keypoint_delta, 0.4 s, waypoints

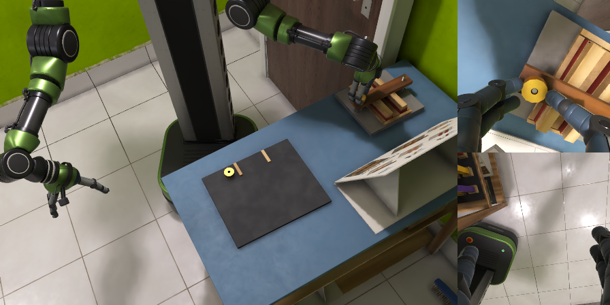R -532 987 542, 0 100 -2, -92 -1 -40, 126, tips 0 -75 146, 12 74 147, -12 74 147. L 311 1024 885, 1 100 0, 67 0 74, 27, tips 0 22 145, 12 -21 147, -12 -22 146. Base. Camera 1122, -9 82 56, 99 11 0

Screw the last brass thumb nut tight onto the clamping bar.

R499500501500500499500500499 L411478469537496493503499479t500509501i500490499m500493500
